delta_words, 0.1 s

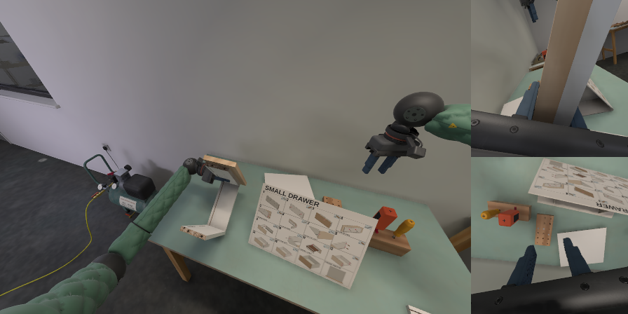R 466 380 409, 0 100 0, -100 0 0, 44. L -34 572 567, 94 0 -35, -30 52 -80, 33. Base. Camera 802, 0 62 78, 100 0 0

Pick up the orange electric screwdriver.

R right 0 L left 3 up 33 near 8 tipaway 8 tipright 3 close 33 B500500500
